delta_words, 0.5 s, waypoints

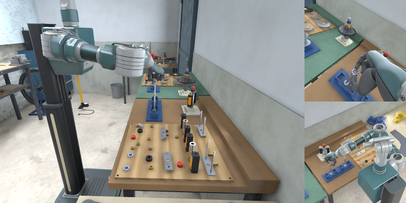R 21 291 1020, -9 95 29, 95 0 31, 9, tips 18 30 107, 18 63 109, 6 45 65, -10 42 57, -22 41 52. Base. Camera 440, 0 38 92, 100 -1 0

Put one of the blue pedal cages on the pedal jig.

R left 1 down 10 away 1 tipaway 0 close 9t500503498i501495498m500500500r500500500l500500500 B500500500
